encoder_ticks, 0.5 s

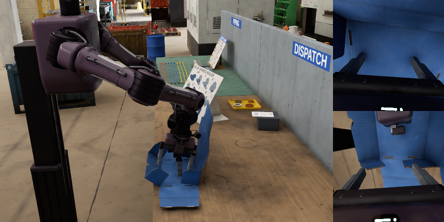R joints 70 28 -101 82 -72 -1 56, 407 -108 105, -24 8 -97, 97 -2 -25, 109. L joints 50 13 -85 65 -65 -33 132, 432 36 15, 1 0 -100, 0 -100 0, 109. Torso joints 907. Base. Camera 370 -1313 759, 1 94 -34, 100 -3 -4
2843,2365,903,2987,1226,2038,2680,109,2612,2201,1078,2786,1304,1677,3554,109,907,0,0,2048

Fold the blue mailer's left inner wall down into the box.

2823,2374,894,3007,1236,2031,2692,110,2608,2193,1071,2768,1313,1678,3546,110,905,0,0,2048
